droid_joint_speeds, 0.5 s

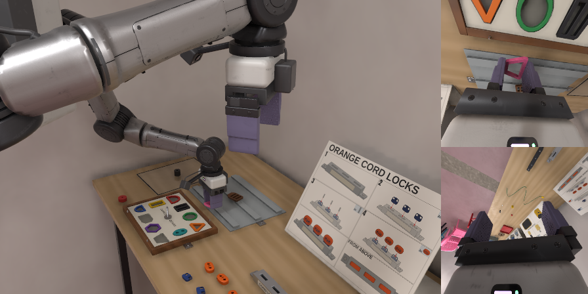R joints 99 23 -82 77 -84 103 -125, 599 -109 558, 0 0 -100, 0 100 0, 94. L joints -19 33 7 100 34 -83 47, 288 462 56, 1 0 -100, -75 66 0, 33. Torso joints 521. Base. Camera 757 -636 778, -34 85 -41, 93 36 -2

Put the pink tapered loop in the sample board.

[0.00, 0.00, 0.00, 0.00, 0.00, 0.00, 0.00, 0.00, -0.20, 0.21, -0.54, 0.43, -0.13, 0.16, -0.75, 0.69, 0.000, 0.000, 0.000, 0.000]
